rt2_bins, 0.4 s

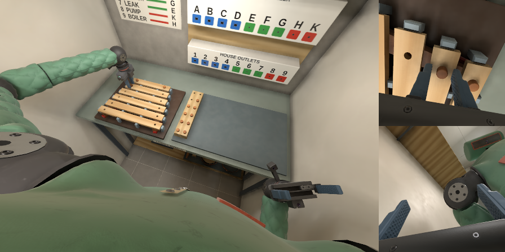R 270 -245 1220, -19 5 98, -39 91 -12, 110. L 715 624 928, 0 0 -100, 100 -1 0, 32. Base. Camera 122 27 1630, 50 16 -85, 31 -95 0

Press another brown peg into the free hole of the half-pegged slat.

0 128 128 128 128 128 128 0 131 83 148 128 128 128 180 128 128 128
